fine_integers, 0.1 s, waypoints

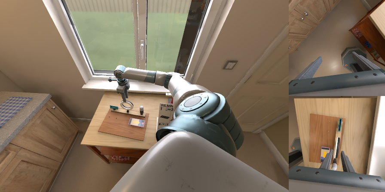R 591 -417 1020, -1 0 -100, 45 -90 -1, 34. L 464 333 1057, 0 0 -100, 0 -100 0, 128. Base. Head -51 47. Camera 107 -61 1673, 43 -53 -73, -78 -63 0
59125,-41746,102039,-30529,-7185,80,3428,46405,33270,105714,31404,-5,-37,12800,0,0,0,-8917,8141

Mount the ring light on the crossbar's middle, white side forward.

59235,-41680,101710,-30504,-7259,-11,3428,46364,33161,105750,31405,-2,-15,12800,31,34,4,-8768,8168
